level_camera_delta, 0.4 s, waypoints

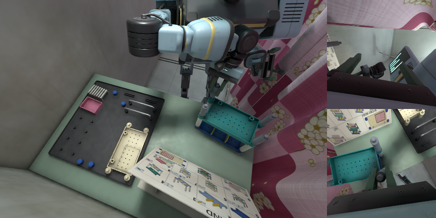R 189 528 348, -24 91 -35, -83 -1 56, 21. L 463 518 479, -25 -80 -54, 10 -58 81, 110. Base. Camera 741, -3 89 46, 100 3 0

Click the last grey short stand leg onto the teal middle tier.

R503501500500500500479 L500500500500500500500
